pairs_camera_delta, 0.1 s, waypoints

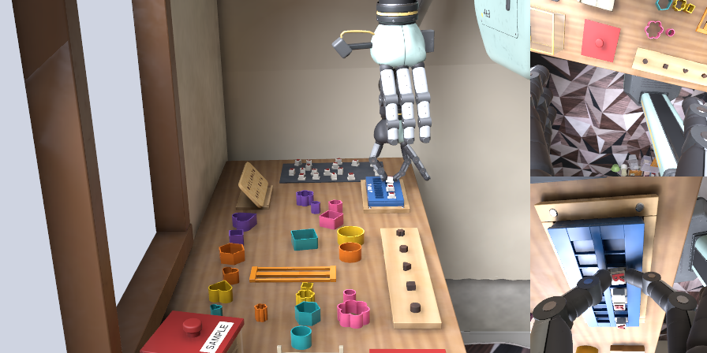R 324 -3 1998, -1 98 17, 100 2 -7, 11, tips 0 -15 144, 23 91 139, 0 13 146, -23 91 139. L 199 -86 1165, 5 94 33, -8 -33 94, 126, tips 0 76 145, 23 -74 147, 0 -74 147, -23 -74 147. Base. Camera 726, -5 -94 -33

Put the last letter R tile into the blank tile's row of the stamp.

R: position x=-3 y=+5 z=-3 rotation rx=+8.3 ry=+1.2 rz=-3.3 grip=+2 thumb thumb_x=+0 thumb_y=-1 thumb_z=+0 index index_x=+0 index_y=+0 index_z=+0 middle middle_x=+0 middle_y=+1 middle_z=+0 ring ring_x=+0 ring_y=+0 ring_z=+0 | L: position x=-1 y=+1 z=+0 rotation rx=+0.0 ry=+0.0 rz=+0.1 | base forward=+0 left=+0 turn_left=+0.0
